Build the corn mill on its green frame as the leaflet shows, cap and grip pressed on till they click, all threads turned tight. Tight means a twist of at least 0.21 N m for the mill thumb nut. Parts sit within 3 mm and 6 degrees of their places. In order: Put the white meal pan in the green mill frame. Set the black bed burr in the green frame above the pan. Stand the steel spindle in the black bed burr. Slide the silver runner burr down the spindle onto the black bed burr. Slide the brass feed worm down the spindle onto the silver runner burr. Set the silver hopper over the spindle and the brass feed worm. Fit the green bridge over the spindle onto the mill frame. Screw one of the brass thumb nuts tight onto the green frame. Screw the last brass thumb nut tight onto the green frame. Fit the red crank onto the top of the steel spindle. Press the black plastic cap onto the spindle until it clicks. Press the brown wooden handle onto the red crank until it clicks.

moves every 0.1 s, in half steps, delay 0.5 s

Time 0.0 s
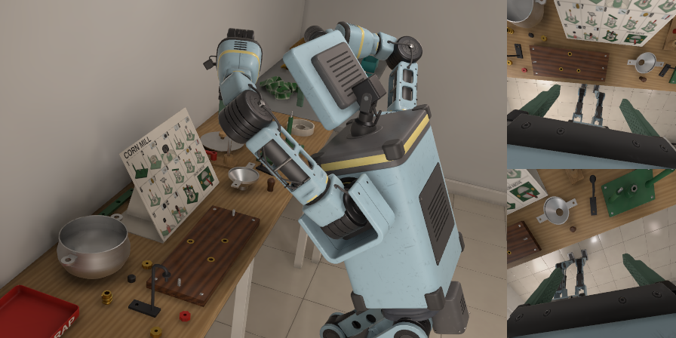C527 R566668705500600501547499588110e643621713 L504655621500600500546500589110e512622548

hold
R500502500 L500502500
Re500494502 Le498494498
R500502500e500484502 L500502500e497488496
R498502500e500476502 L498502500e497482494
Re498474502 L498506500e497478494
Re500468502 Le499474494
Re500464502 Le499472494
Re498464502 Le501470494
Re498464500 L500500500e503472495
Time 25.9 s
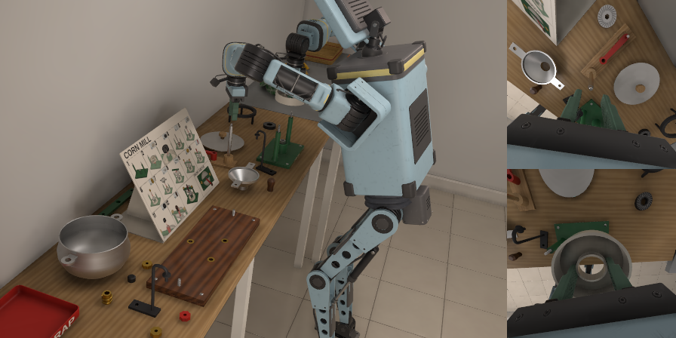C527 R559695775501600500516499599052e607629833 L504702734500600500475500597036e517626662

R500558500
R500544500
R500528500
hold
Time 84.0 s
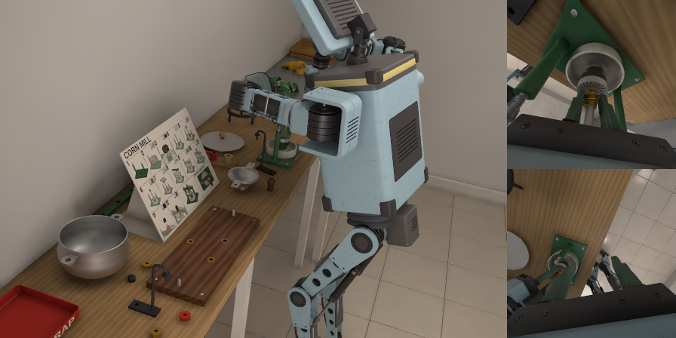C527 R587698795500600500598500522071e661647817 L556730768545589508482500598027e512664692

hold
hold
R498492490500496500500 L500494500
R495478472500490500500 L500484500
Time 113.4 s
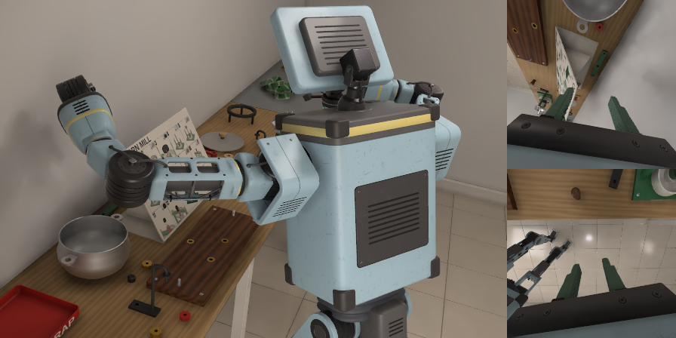C527 R586698691500600500514500599040e662651690 L414675600512585552403500523068e452650513

L499586520500500502500
L501584528
L502582534
L503580540e485502543
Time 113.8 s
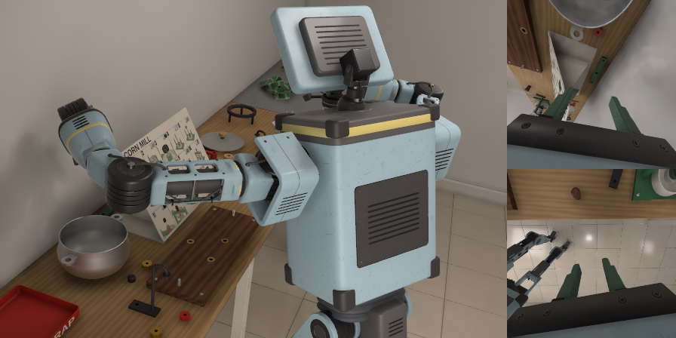C527 R586698691500600500514500599040e662651690 L414692602512585551403500523068e453653512

L503576544500500502500e484502551
L504568546
L505566542
L502556536500500502500
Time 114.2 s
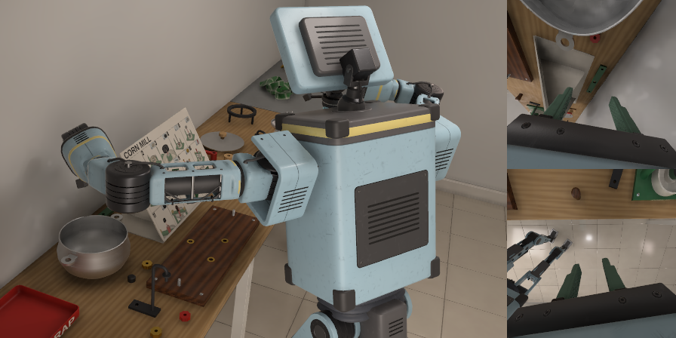C527 R586698691500600500514500599040e662651690 L414711606511585552403498523068e451655515

L501546530
L502534522
L503524516
L502512510
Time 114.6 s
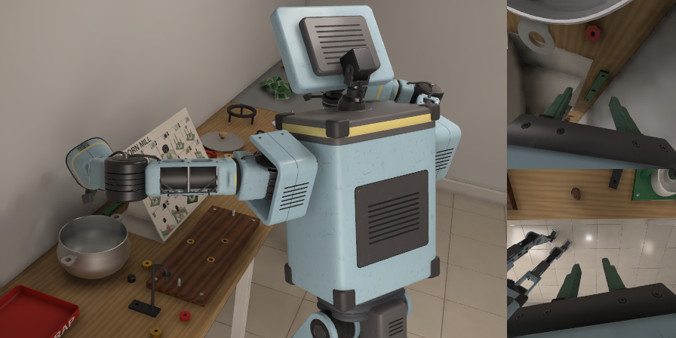C527 R586698691500600500514500599040e662651690 L414727616510585552403498523068e448656526

hold
hold
hold
hold
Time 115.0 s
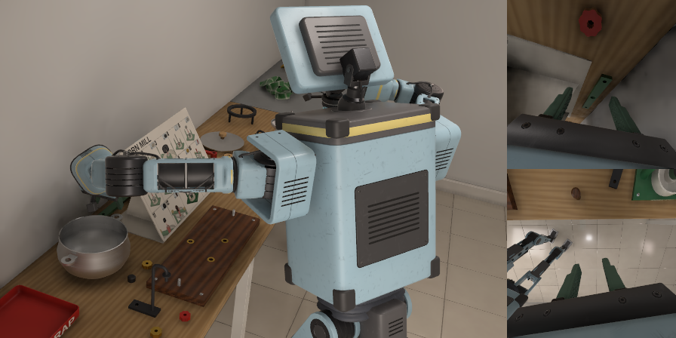C527 R585698691500600500514500599040e662651690 L415738622510585552403497524068e447660535

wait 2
L500502500
L499506504
L497508507
L497510507
L499510506
L499510506
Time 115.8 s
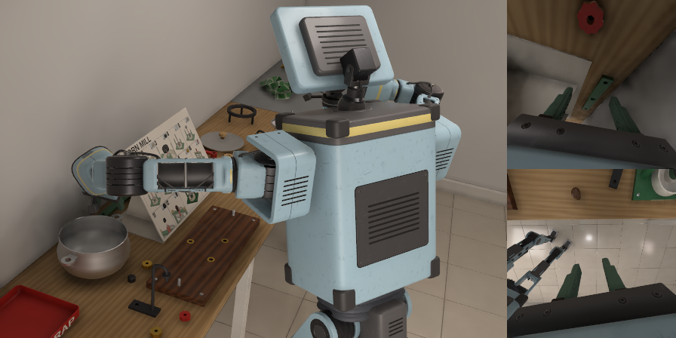C527 R586698691500600500514500599040e662651690 L415740623510585552403497524068e447660536

L497508507
L497508507
L499508506502500500500
L499510506
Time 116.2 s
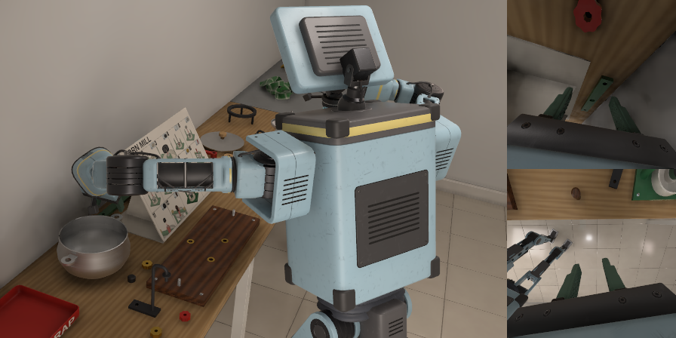C527 R586698691500600500514500599040e662651690 L414741625510585552403497524068e446661538

L499510506
L499510506
L499510506
L499510506
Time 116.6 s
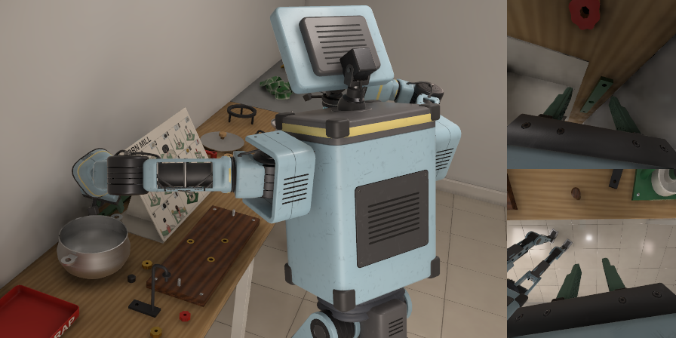C527 R586698691500600500514500599040e662651690 L414743626510585552403497524068e446662540

L499510506
L499510506
L501508506
L501510506
